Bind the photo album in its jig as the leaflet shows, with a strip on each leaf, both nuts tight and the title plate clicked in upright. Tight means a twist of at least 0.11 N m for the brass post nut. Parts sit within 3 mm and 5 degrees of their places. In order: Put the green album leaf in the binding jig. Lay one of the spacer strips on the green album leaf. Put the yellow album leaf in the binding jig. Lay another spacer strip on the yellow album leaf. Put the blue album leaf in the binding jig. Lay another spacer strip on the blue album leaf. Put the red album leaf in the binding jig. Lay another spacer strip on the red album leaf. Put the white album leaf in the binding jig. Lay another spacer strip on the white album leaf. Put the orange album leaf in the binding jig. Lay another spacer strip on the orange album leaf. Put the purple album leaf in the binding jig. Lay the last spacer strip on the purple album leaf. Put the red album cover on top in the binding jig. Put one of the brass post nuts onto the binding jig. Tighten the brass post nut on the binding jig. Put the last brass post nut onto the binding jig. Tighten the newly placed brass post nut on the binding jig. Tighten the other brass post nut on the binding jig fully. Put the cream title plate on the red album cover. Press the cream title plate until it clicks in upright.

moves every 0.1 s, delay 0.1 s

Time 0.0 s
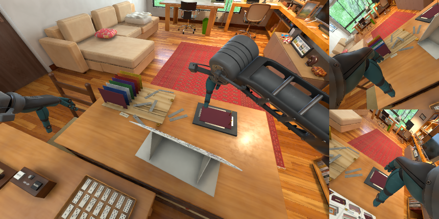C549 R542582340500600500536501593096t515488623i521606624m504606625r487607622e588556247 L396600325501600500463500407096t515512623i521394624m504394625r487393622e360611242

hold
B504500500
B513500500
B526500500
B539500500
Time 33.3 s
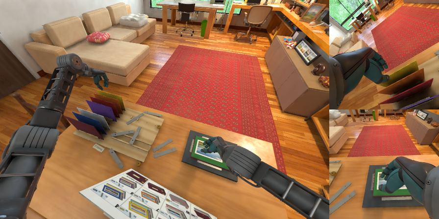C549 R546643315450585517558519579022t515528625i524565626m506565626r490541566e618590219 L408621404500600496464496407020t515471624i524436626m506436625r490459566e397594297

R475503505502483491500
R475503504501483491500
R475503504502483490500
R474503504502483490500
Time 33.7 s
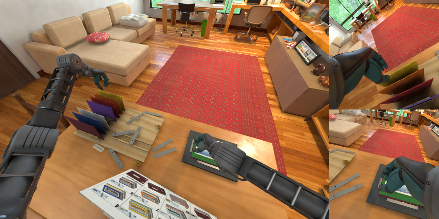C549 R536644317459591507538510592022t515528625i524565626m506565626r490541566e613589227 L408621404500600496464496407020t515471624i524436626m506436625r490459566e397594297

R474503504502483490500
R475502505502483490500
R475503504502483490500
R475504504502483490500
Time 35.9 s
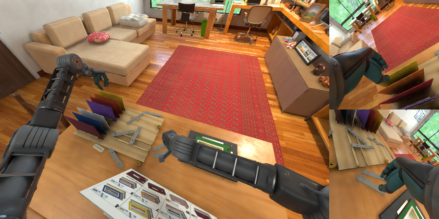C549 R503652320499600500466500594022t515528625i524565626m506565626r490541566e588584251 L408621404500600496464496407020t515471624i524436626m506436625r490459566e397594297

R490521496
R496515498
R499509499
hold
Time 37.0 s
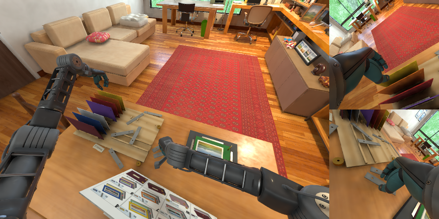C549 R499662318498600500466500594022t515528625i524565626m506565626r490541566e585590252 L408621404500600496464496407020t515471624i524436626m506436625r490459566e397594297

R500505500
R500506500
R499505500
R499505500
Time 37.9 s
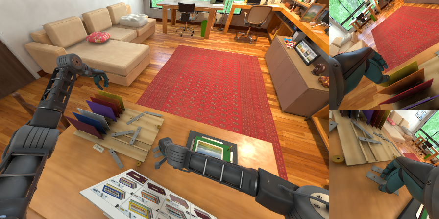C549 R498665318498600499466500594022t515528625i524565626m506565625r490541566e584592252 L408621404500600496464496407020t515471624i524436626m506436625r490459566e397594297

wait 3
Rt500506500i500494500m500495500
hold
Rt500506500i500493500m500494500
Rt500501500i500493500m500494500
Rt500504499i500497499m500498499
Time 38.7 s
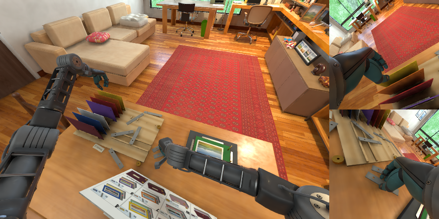C549 R498665318498600499466500594013t515532625i524560626m506561626r490541566e584592252 L408621404500600496464496407020t515471624i524436626m506436625r490459566e397594297

R501501499t500508498i499497498m500497498r500500498
Rt501511497i499496498m500496498r500500497
Ri499496499
Rr500500497
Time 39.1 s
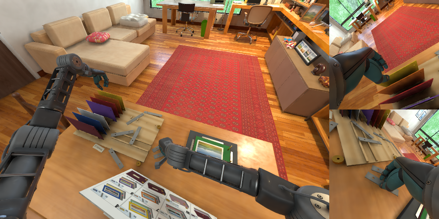C549 R499665318498600499466500594007t515536624i524557625m506559625r490541564e584592252 L408621404500600496464496407020t515471624i524436626m506436625r490459566e397594297

Rr500500497
hold
Rr500500497
R500500499
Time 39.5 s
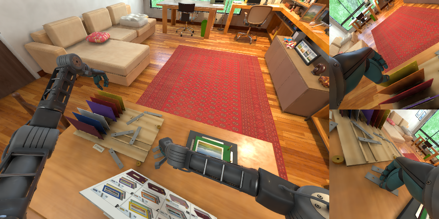C549 R499665318497600499466500594007t515536624i523556625m506559625r490541561e584592252 L408621404500600496464496407020t515471624i524436626m506436625r490459566e397594297

R500498499
R500494500r500501498
R500488501
R502479501500502500500
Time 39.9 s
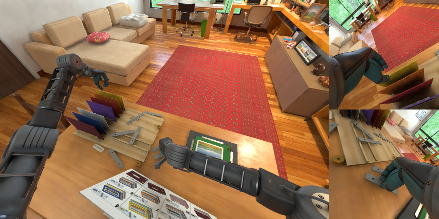C549 R499664318498600499466500594006t515536624i523555625m506559626r490541558e585591252 L408621403500600496464496407020t515471624i524436626m506436625r490459566e397594297

R506471501498504500500r500501499
R511462502497508500500
R515455502496511500500
R520452503495514500500
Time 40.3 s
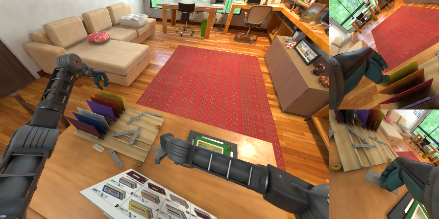C549 R501652318497600497472502596006t514536624i523555625m506559626r490542557e587585252 L408621404500600496464496407020t515471624i524436626m506436625r490459566e397594297

R523452503494516500500
R525455503493518500500
R525458503494519499500
R526462503494519499500
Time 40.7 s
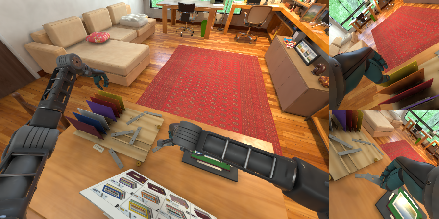C549 R510632319496599490494510599006t514536624i523555625m507559626r490542556e591574250 L408621404500600496464496407020t515471624i524436626m506436625r490459566e397594297

R527465503495520499500
R527468503495520499500
R526471502496519499500
R526474502497519499500
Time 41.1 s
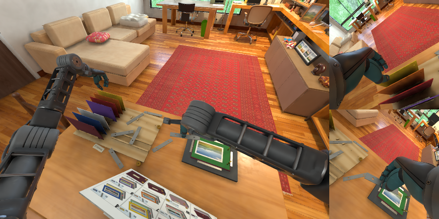C549 R521617320493598484523517596006t514536624i523555625m507559626r490542556e592566249 L408621404500600496464496407020t515471624i524436626m506436625r490459566e397594297

R527477501497520499500
R527480500497520498500
R526482500498520498500
R525486500498520498500
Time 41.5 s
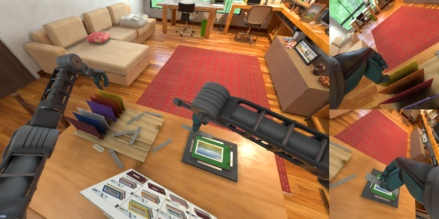C549 R532607320490598482549521585006t514536624i523555625m507559626r490542556e593561247 L408621404500600496464496407020t515471624i524436626m506436625r490459566e397594297

R526488500498520498500
R526492499499519498500
R526494499500519497500
R525498498500520497500
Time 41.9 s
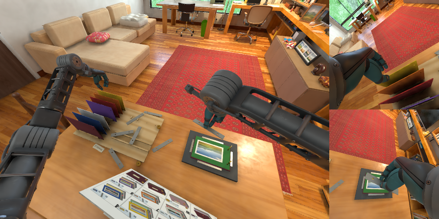C549 R543602320487598483572521567006t514536624i523555625m507559626r490542556e594557246 L408621404500600496464496407020t515471624i524436626m506436625r490459566e397594297

R525500498500520497500e502492496
R525504497500520497500e502489495
R525505497500520497500e500485495
R525509496500520497500e500488496
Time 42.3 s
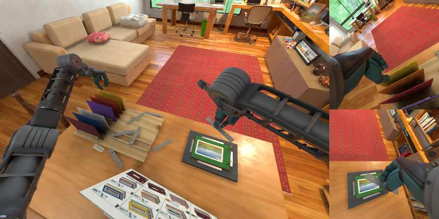C549 R554602320487598487588518543006t514536624i523555625m507559626r490542556e595554244 L408621404500600496464496407020t515471624i524436626m506436625r490459566e397594297

R524511496501519496500e500489496
R524515495501519496500e500492497
R524518494502519496500
R523521494502519496500e502502499
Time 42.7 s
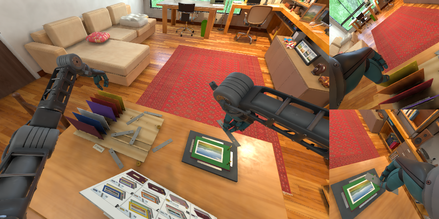C549 R564607318488599492598513517006t514536624i523555625m507559626r490542556e595550243 L408621404500600496464496407020t515471624i524436626m506436625r490459566e397594297

R522525493502519495500e499500501
R522529493502519495500e499503502
R521534493502519495500
R519539493502517496500
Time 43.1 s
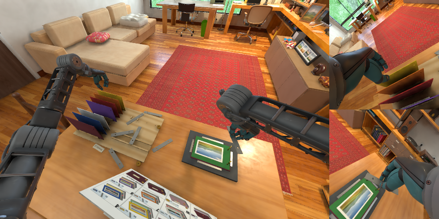C549 R574617316493600497599506489006t514536624i523555625m507559626r490542556e596551242 L408621404500600496464496407020t515471624i524436626m506436625r490459566e397594297

R516540494502515496500
R512537495501511497500
R508530497500507498500
R504520499500503499500
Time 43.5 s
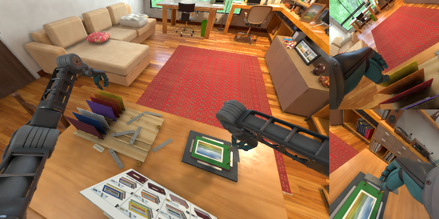C549 R581634313499600500595501468006t514536624i523555625m507559626r490542556e596559244 L408621404500600496464496407020t515471624i524436626m506436625r490459566e397594297

R501511500
hold
hold
R500500500
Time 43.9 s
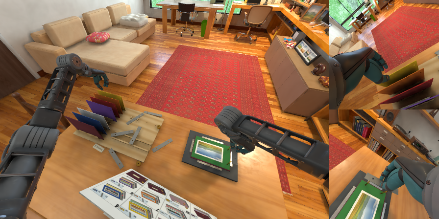C549 R582639313499600500594501465006t514536624i523555625m507559626r490542556e596562245 L408621404500600496464496407020t515471624i524436626m506436625r490459566e397594297

R500502500500501500500
R500504500500502500500
R500507501500503500500
R500510501501504500500
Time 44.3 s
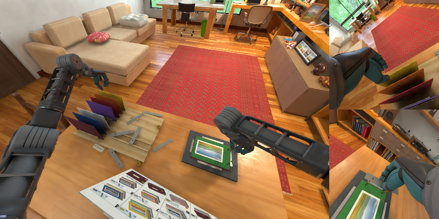C549 R582640313500600500593501463006t514536624i523555625m507559626r490542556e596562246 L408621404500600496464496407020t515471624i524436626m506436625r490459566e397594297

R500512500
R500511500500501500500
R501507500
R500504500
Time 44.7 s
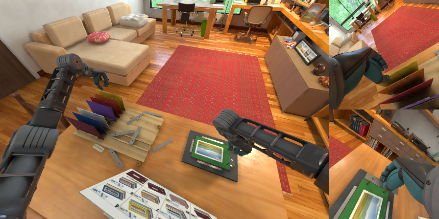C549 R582645313500600501592501460006t514536624i523555625m507559626r490542556e595565247 L408621404500600496464496407020t515471624i524436626m506436625r490459566e397594297

R500502500
hold
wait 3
R500500500500501500500
R501501500
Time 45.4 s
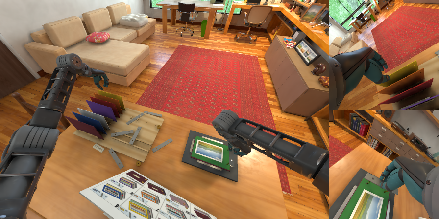C549 R582646313500600501592501460006t514536624i523555625m507559626r490542556e595566247 L408621404500600496464496407020t515471624i524436626m506436625r490459566e397594297

R501503500
R501504500
R500504500
R500505500
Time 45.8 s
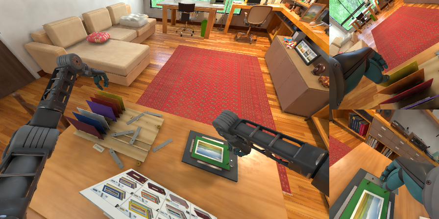C549 R582647313500600501591501459006t514536624i523555625m507559626r490542556e595566247 L408621404500600496464496407020t515471624i524436626m506436625r490459566e397594297

R500505500
R500504500
hold
R500501500
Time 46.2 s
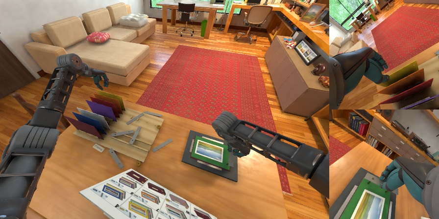C549 R582649313500600501591501459006t514536624i523555625m507559626r490542556e594567247 L408621404500600496464496407020t515471624i524436626m506436625r490459566e397594297

hold
hold
R500502500
R500505500
R499510500
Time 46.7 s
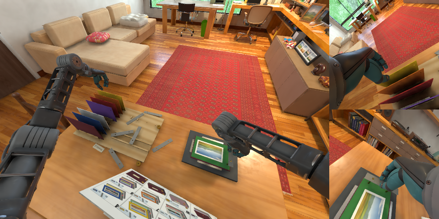C549 R582649313500600501591501459006t514536624i523555625m507559626r490542556e594567247 L408621404500600496464496407020t515471624i524436626m506436625r490459566e397594297

R499513500
R500515500
R501514500
R500513500
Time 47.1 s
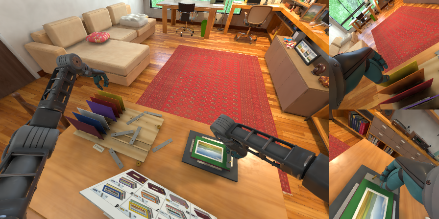C549 R582655313499600501591501459005t515536624i523555625m507559626r490542556e594570248 L408621404500600496464496407020t515471624i524436626m506436625r490459566e397594297

R500510500
R500507500
R500504500r500501499
Rt501504499i500502501m500496498r500500501
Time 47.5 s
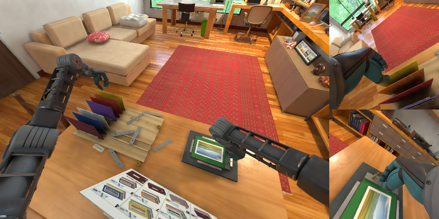C549 R582659313499600501591501459004t515537624i523553624m507560626r490542556e593573249 L408621404500600496464496407020t515471624i524436626m506436625r490460566e397594297

Rt500498500i501507501m500501499r500499505
Rt500494500i501510501m500504499r500497509
Rt500493500r500498508
Ri500505500r500499505
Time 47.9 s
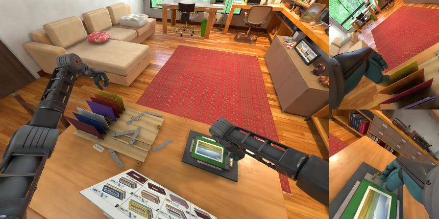C549 R582659313500600501591501459012t515534624i524560625m507562625r490540563e593573249 L408621404500600496464496407020t515471624i524436626m506436625r490459566e397594297

Ri500502500
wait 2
R500499500
R500497500
R500491500
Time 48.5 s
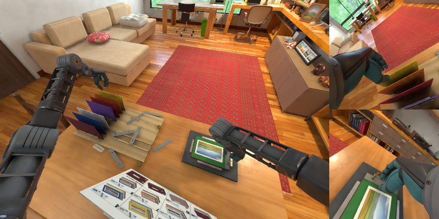C549 R582659313500600501591501459018t515530624i524563625m507564625r490540566e593573249 L408621404500600496464496407020t515471624i524436626m506436625r490459566e397594297

R500484500
R501476500
R501471500
R500470500
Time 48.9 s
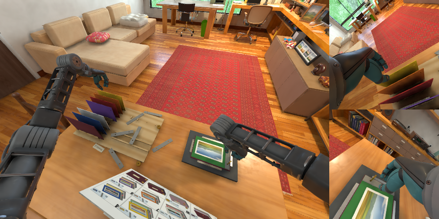C549 R582652313500600501591501459018t515530624i524563625m507564625r490540566e594569248 L408621404500600496464496407020t515471624i524436626m506436625r490459566e397594297

R499472500
R500479500
R500486500
R500493500
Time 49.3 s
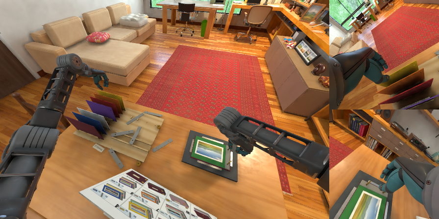C549 R582641313500600501591501460018t515530624i524563625m507564625r490540566e596564246 L408621404500600496464496407020t515471624i524436626m506436625r490459566e397594297

hold
hold
L501503500
L501508500500501500500
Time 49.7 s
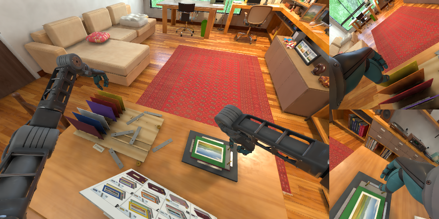C549 R582639313500600501591501459018t515530624i524563625m507564625r490540566e596563246 L408621404500600496464496407020t515471624i524436626m506436625r490459566e397594297

L502516501
L503521501499502500500
L503523500499502500500
L502521500
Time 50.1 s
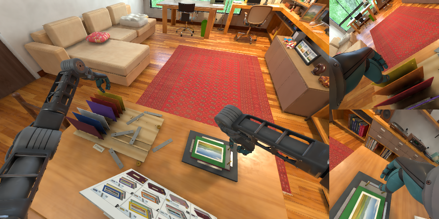C549 R582639313500600501591501459018t515530624i524563625m507564625r490540566e596563246 L409628404500600495462495408020t515471624i524436626m506436625r490459566e398596297

L501518500
L501515500500501500500t500495500i500506500m500505500
L500510500
L500507500t500495500i500507500m500505500
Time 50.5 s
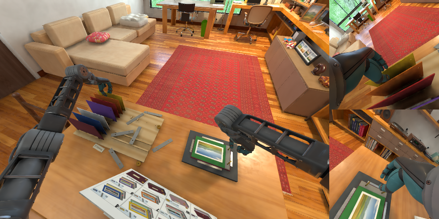C549 R582639313500600501591501459018t515530624i524563625m507564625r490540566e596563246 L409635404500600495461495408016t515469624i524438626m506438625r490459566e398599296

Lt500495500i500507499m500505500
Lt500496500i500507499m500505500
Lt500495500i500506500m500505500
Lt500495500i500504500m500505500
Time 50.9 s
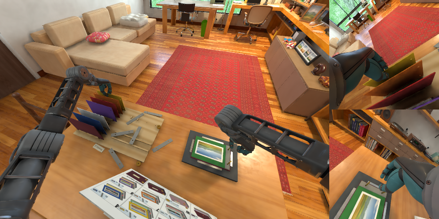C549 R582639313500600501591501459018t515530624i524563625m507564625r490540566e596563246 L409636404500600495461495408003t515463625i524447625m506444625r490459566e399599296

Lt500499500i500501500m500501500
Lt500493498i498504498m500502499r500500499
Lt501487495i498507497m499504497r500500497
Lt502483493i497509496m499507496
R500500499t500498500i500502500m500502500 Lr500500497
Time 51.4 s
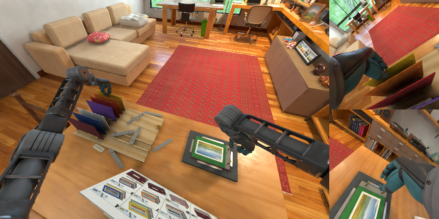C549 R582639313500600501591501459018t515530624i524563625m507564625r490540566e596563246 L409636404500600495461495408000t515461625i524448626m506447625r490459565e399599296

R498499496500501501500 L500497500t502484494i497510496m500507497r500500497
R495498492500503503500 L500494500
R489496485501506506500 L500487501r500500497
R484495477502509509500 L500480501r500499497
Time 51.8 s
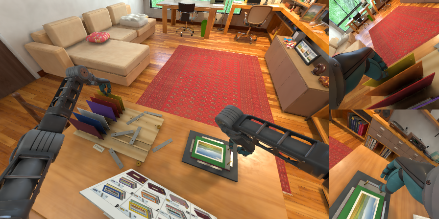C549 R581639311498600501591502458022t515528624i524565625m507565625r490540566e597563245 L409635404500600495461495408000t515460624i523448626m507448624r490459561e398599296

R480493469502512511500e520495481 L500469501
R477493465502513513500e521496479 L500461502r500499497
R474492465502514514500e522499477 L500455503
R473492466502514514500e521502477 L500452502
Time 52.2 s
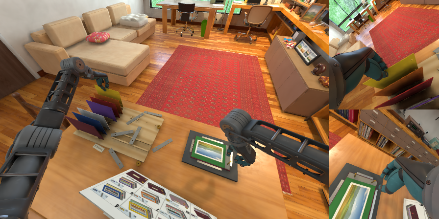C549 R572636300484598506582517445022t515528624i524565625m507565625r490540566e604561238 L409624404500600495461495408000t515460624i523448625m507448625r490458558e399594298

R471492467502514514500e518501478 L502451498501501500500r500499499
R469493469502514514500 L506453494502502499500
R467492471502514514500 L511458485504505499500
R465492473502514514500 L517463476506508500500
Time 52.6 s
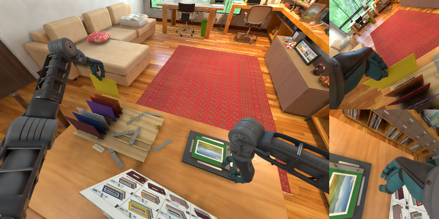C549 R560633286467593514564533431022t515528624i524565625m507565625r490540566e612561229 L410603404500600497459497409000t515460624i523448625m507448625r490457556e400585300

R463493476502514515500 L523472466508511500500
R462494478502514515500 L528478460509513499500
R460494482502514514500 L531487456509513499500
R459495485503514514500 L532494454509513499500e473523474
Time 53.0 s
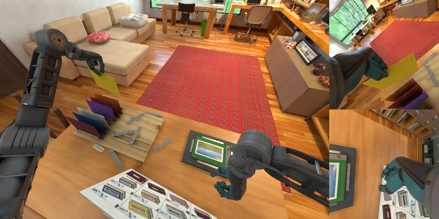C549 R544629276454585526541546421022t515528624i524565625m507566625r490540566e617564222 L419590391501600508447508416000t515460624i523448625m507448625r490457556e391593295

R458495490503514514500 L532503454509514499500
R457495494502514514500 L532509454509514499500
R457497500502513514500e497504507 L532518456509514499500
R457497505503513514500 L530523457510514499500
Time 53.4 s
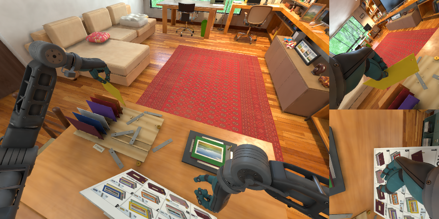C549 R527627272445574539514554417022t515528624i524565625m507566625r490540566e617567222 L432590373504597522433519429000t515460624i523448625m507448625r490457556e381603283

R458498510503514514500 L528530459509514498500
R459499513503514515500 L526533462509514498500e496535466
R460500518503513514500 L521533469508512499500
R462501522503513514500 L517529475507510499500
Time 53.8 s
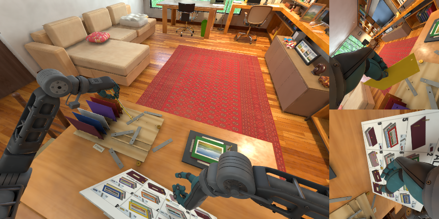C549 R509625276441561553487557419022t515528624i524565625m507566625r490540566e614569227 L443601356511593534421529446000t515460624i523448625m507448625r490457556e376615270

R463501526504514514500 L511521483505507499500
R465502528504514514500 L507514489503505500500
R467503530503514514500
R469503533503514514500 L501502499
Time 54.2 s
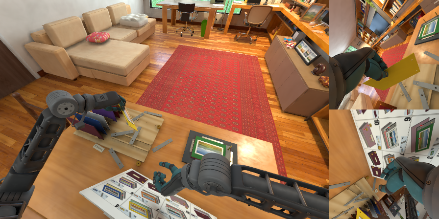C549 R494625286443547567460555427022t515528624i524565625m507566625r490540566e608574236 L448611349516590541416534457000t515460624i523448625m507448625r490457556e376624260

R471504535503514514500e479508520
R473505536504514513500e479515518
R475505537504514513500e479527515 L500500500500500499500
R476505537503514513500
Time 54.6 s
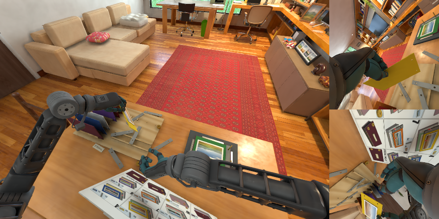C549 R482626301450534580436548439022t515528624i524565625m507566625r490540566e600578243 L449611348516590541416534458000t515460624i523448625m507448625r490457556e376624260

R479506534503512512500
R482504530503511510500 L500499500
R488503522502508507500
R493503514501505505500
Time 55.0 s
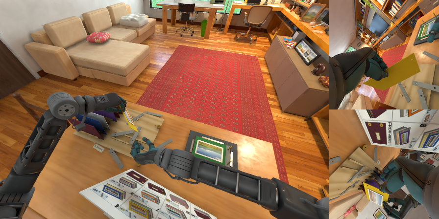C549 R473627315460524588419537454022t515528624i524565625m507566625r490540566e591596247 L449611348516590541416534458000t515460624i523448625m507448625r490457556e377624260

R498502507
hold
R499500501
hold
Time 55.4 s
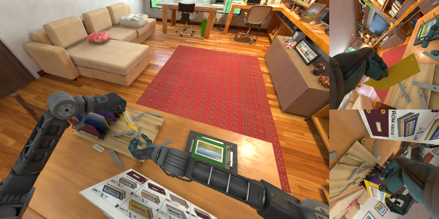C549 R471628319463521590416533457022t515528624i524565625m507566625r490540566e588602246 L449611348516590541416534458000t515460624i523448625m507448625r490457556e377624260

hold
hold
R499501503
R496502508499500502500e495496505
